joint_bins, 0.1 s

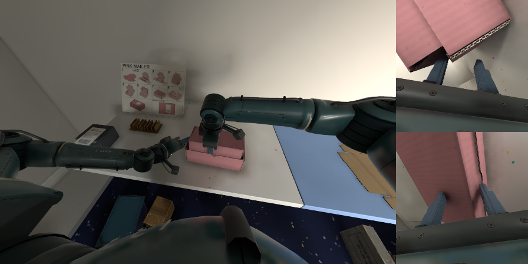R joints 92 7 -97 92 74 -82 -2, 472 45 111, 31 0 -95, -95 2 -31, 61. L joints 64 62 -101 121 -24 -38 150, 497 164 69, 85 -40 -35, 3 69 -72, 46. Torso joints 360. Base. Head 13 42. Camera 110 18 494, 72 17 -67, 23 -97 0

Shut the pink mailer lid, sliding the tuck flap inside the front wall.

125 126 131 115 142 124 115 139 137 134 123 133 132 129 125 104 128 128 128 128 128 128
